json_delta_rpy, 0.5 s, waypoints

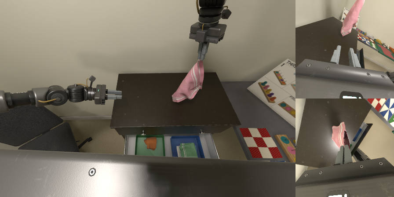R 548 -211 738, -16 -16 -97, -68 -70 22, 2. L 471 174 536, 18 -95 -26, -95 -24 22, 26. Base. Camera 120 4 1050, 54 2 -84, 4 -100 0

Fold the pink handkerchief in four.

{"right": {"position": {"x": -45.0, "y": 48.0, "z": 18.3}, "rotation": {"roll": 1.9, "pitch": -1.7, "yaw": 1.4}, "grip": 0.00}, "left": {"position": {"x": -4.2, "y": -27.4, "z": -0.2}, "rotation": {"roll": -4.1, "pitch": -8.2, "yaw": -1.2}}, "base": {"forward": 0.1, "left": 0.0, "turn_left": 0.0}}
